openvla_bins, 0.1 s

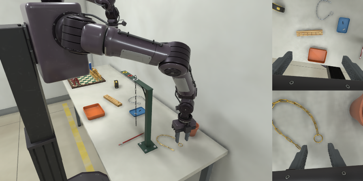R 242 259 918, 1 90 45, 96 -12 23, 44. L -145 -286 1148, 1 89 45, 56 37 -74, 110. Base. Camera 695, -1 -89 -45

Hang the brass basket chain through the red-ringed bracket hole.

128 134 134 128 128 128 103 128 128 128 128 128 128 255 128 128 128
